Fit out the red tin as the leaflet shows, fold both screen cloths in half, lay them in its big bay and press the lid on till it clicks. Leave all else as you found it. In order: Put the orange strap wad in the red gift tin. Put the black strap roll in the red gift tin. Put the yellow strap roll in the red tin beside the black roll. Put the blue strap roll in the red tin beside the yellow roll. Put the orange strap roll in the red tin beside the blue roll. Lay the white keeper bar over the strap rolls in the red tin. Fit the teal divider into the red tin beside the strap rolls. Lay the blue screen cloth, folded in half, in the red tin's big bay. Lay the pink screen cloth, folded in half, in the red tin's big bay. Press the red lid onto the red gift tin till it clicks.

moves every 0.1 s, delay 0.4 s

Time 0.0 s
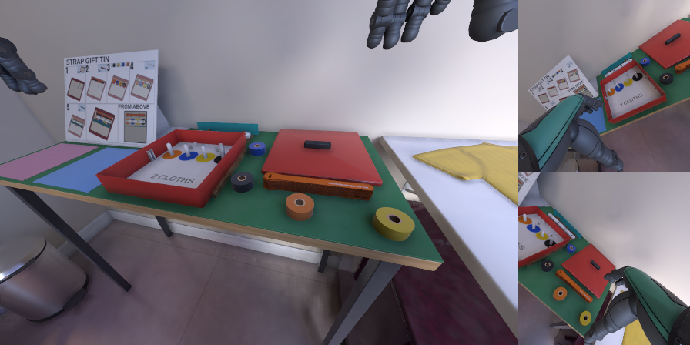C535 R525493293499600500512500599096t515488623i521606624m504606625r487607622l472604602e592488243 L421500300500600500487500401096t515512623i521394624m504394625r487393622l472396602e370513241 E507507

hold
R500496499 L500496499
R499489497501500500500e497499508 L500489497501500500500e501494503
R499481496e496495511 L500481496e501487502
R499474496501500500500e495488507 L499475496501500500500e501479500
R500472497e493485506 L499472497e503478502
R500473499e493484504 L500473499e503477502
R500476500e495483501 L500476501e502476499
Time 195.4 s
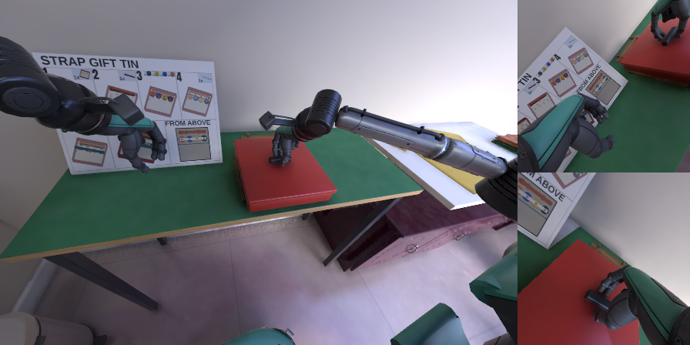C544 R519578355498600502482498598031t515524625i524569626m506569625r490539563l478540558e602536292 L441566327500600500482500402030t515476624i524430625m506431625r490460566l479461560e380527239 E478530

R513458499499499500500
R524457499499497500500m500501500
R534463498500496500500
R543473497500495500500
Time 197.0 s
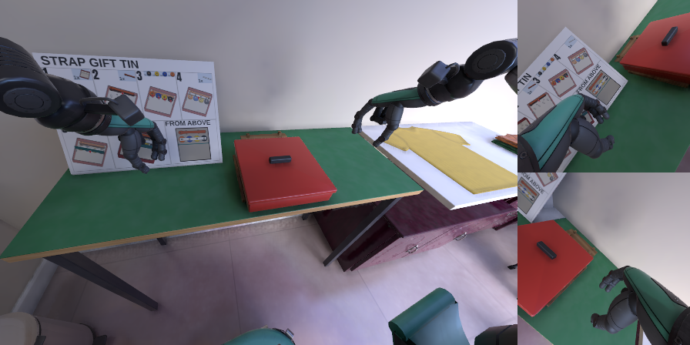C544 R575551351498600501462499592050t515515625i524579626m506580625r490540566l479539560e619529257 L441566327500600500482500402030t515476624i524430625m506431625r490460566l479461560e380527239 E478530

hold
hold
hold
hold
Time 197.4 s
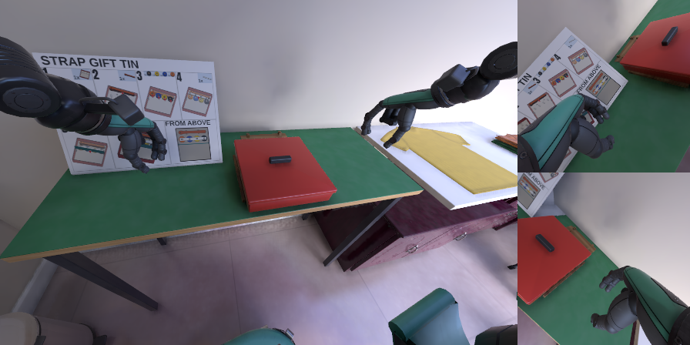C544 R580551351499600501460499592050t515515625i524579626m506580625r490540566l479539560e620529254 L441566327500600500482500402030t515476624i524430625m506431625r490460566l479461560e380527239 E478530

hold
hold
hold
hold
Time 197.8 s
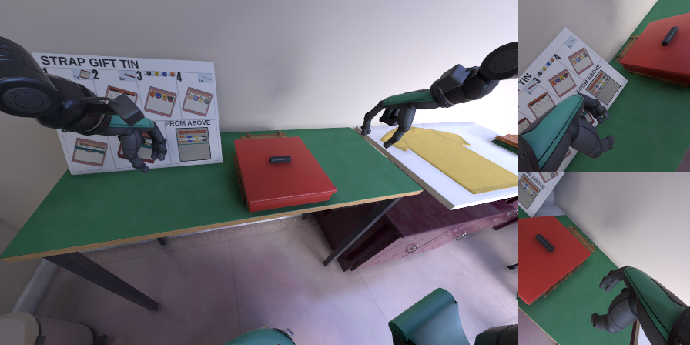C544 R580551351499600501460499592050t515515625i524579626m506580625r490540566l479539560e620529254 L441566327500600500482500402030t515476624i524430625m506431625r490460566l479461560e380527239 E478530

hold
hold
hold
hold
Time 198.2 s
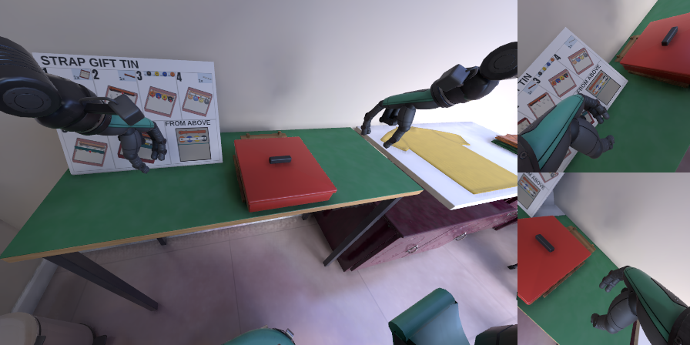C544 R580551351499600501460499592050t515515625i524579626m506580625r490540566l479539560e620529254 L441566327500600500482500402030t515476624i524430625m506431625r490460566l479461560e380527239 E478530

done
